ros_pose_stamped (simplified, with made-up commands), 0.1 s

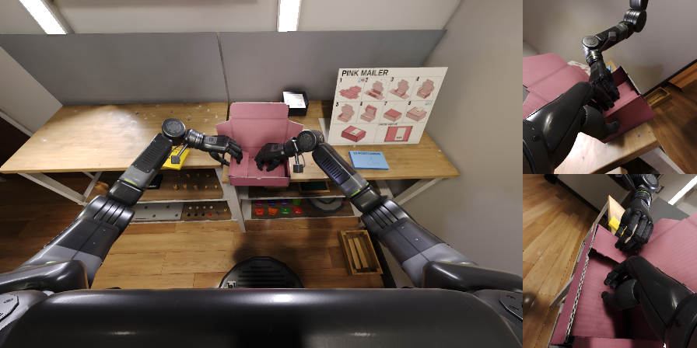R 490 -16 20, 5 18 -98, 22 96 19, 12, tips 15 34 124, 21 60 125, 4 61 125, -13 61 122, -28 63 109. L 491 109 59, 0 -42 -91, 2 91 -42, 30, tips 15 -25 124, 21 -69 125, 4 -71 125, -12 -69 122, -28 -72 109. Base. Head 0 54. Camera 76 0 586, 56 0 -83, 0 -100 0
right_pose: {position: {x: 0.4898, y: -0.0156, z: 0.0205}, orientation: {x: 0.114, y: 0.989, z: 0.095, w: 0.014}}
right_gripper: {position: 0.0121}
right_thumb: {thumb_x: 0.0148, thumb_y: 0.0335, thumb_z: 0.1243}
right_index: {index_x: 0.0210, index_y: 0.0604, index_z: 0.1250}
right_middle: {middle_x: 0.0040, middle_y: 0.0609, middle_z: 0.1248}
right_ring: {ring_x: -0.0126, ring_y: 0.0613, ring_z: 0.1218}
right_little: {little_x: -0.0278, little_y: 0.0630, little_z: 0.1091}
left_pose: {position: {x: 0.4911, y: 0.1092, z: 0.0592}, orientation: {x: -0.008, y: -0.976, z: 0.215, w: 0.000}}
left_gripper: {position: 0.0304}
left_thumb: {thumb_x: 0.0148, thumb_y: -0.0246, thumb_z: 0.1244}
left_index: {index_x: 0.0207, index_y: -0.0693, index_z: 0.1251}
left_middle: {middle_x: 0.0043, middle_y: -0.0706, middle_z: 0.1251}
left_ring: {ring_x: -0.0125, ring_y: -0.0694, ring_z: 0.1217}
left_little: {little_x: -0.0277, little_y: -0.0717, little_z: 0.1095}
base: {forward: 0.0000, left: 0.0000, turn_left: 0.000}
head: {pan: -0.002, tilt: 0.944}

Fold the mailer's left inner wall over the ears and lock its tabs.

right_pose: {position: {x: 0.4886, y: -0.0169, z: 0.0091}, orientation: {x: 0.113, y: 0.989, z: 0.094, w: 0.011}}
right_gripper: {position: 0.0210}
right_thumb: {thumb_x: 0.0113, thumb_y: 0.0251, thumb_z: 0.1254}
right_index: {index_x: 0.0210, index_y: 0.0605, index_z: 0.1250}
right_middle: {middle_x: 0.0040, middle_y: 0.0610, middle_z: 0.1248}
right_ring: {ring_x: -0.0126, ring_y: 0.0612, ring_z: 0.1219}
right_little: {little_x: -0.0279, little_y: 0.0630, little_z: 0.1090}
left_pose: {position: {x: 0.4906, y: 0.1073, z: 0.0416}, orientation: {x: -0.015, y: -0.990, z: 0.138, w: 0.002}}
left_gripper: {position: 0.0311}
left_thumb: {thumb_x: 0.0150, thumb_y: -0.0241, thumb_z: 0.1244}
left_index: {index_x: 0.0206, index_y: -0.0695, index_z: 0.1251}
left_middle: {middle_x: 0.0032, middle_y: -0.0709, middle_z: 0.1260}
left_ring: {ring_x: -0.0125, ring_y: -0.0698, ring_z: 0.1217}
left_little: {little_x: -0.0280, little_y: -0.0722, little_z: 0.1094}
base: {forward: 0.0001, left: 0.0000, turn_left: 0.000}
